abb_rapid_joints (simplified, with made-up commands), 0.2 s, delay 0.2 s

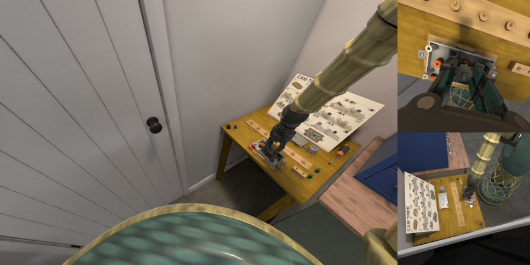R joints 146 6 -5 123 -6 -23 46, 609 -288 860, 0 0 -100, -75 -66 0, 35. Torso joints 564. Camera 130 14 1414, 69 12 -72, 17 -98 0
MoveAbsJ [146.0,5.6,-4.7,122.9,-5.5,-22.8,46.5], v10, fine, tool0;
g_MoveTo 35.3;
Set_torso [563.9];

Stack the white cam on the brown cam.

MoveAbsJ [146.1,5.6,-4.7,122.9,-5.5,-22.9,46.5], v10, fine, tool0;
g_MoveTo 50.3;
